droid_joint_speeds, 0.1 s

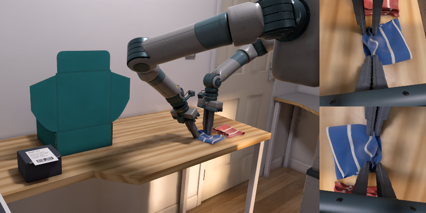R joints 75 21 -117 97 -108 58 -2, 508 -63 14, -4 5 -100, 100 -7 -5, 16. L joints 70 30 -116 95 -87 28 -28, 503 24 19, -8 -56 -82, -99 -7 15, 3. Torso joints 885. Base. Camera -410 1090 547, 72 -64 -27, -65 -75 6

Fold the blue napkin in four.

[0.00, 0.00, 0.00, 0.03, -0.03, 0.01, 0.04, 0.91, 0.00, 0.00, 0.00, 0.00, 0.00, 0.00, 0.00, 0.96, 0.000, 0.000, 0.000, 0.00]
